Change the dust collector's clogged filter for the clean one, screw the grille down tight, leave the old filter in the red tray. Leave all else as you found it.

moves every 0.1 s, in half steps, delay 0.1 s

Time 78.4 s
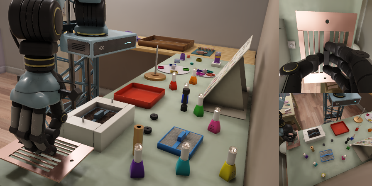C521 R449583373498600496458496409009t500486675i530507677m500518678r470504676e451434460

R500542504t500502499m500497499
R502522502t500499500i500501500m500501500
R502508502r500501500
Rt500499500i500501500m500501500r500502500
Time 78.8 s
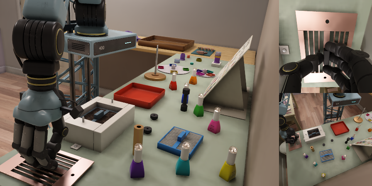C521 R449589374498600496458495409012t500484675i530508677m500519679r470504676e452437458

R500500500i500502500
Rt500497500i500504500m500503500r500504501
Rt500493500i500511500m500506500r500510501
Rt500492500i500513500m500506499r500514501
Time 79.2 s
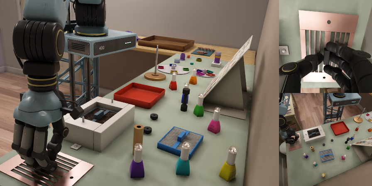C521 R449589374498600496458495409017t500481676i530512677m500522679r470509676e452437458

Rt500494500m500503499r500513501
Ri500506501r500509502
R500498500502500498500m500498500
R500496500504500497500r500502501
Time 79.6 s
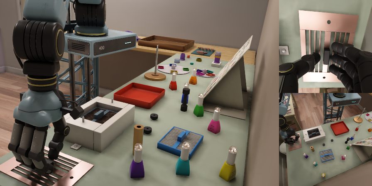C521 R449589374498600496458496409026t500476676i530522678m500525678r470522678e451438458

R500488500506502497500t500501500i500499500r500499500
R500470502504508498500i500499500m500500499r500499500
R502446502502522500500t500505498i500498499m500498499r500497499
R503418506500542500500t500501500i500499500m500498500r500499500
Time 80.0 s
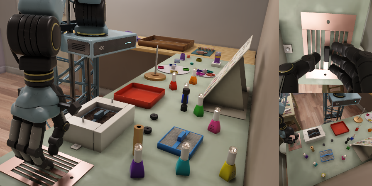C521 R449583374499600499451499413023t500477675i530522678m500523677r470521678e451435460

R510408519500558500500t500503499m500499500r500498499
R522416547500566500500t500506498i500497499m500497499r500497499
R537438575500568500500t500498501i500500501m500501501r500501501
R547464594500570502500m500500501r500502501
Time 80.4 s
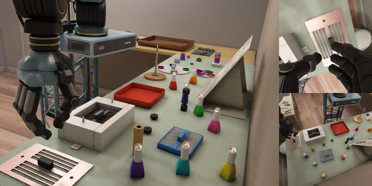C521 R454566383499600498417499444017t500481674i530520677m500521677r470519677e460423473

R552486603502570502500t500496502i500501501m500500501e550454571
R556498606502570500500e548460566
R553502607502570500500e550466567
R553506607502570500500e549472564
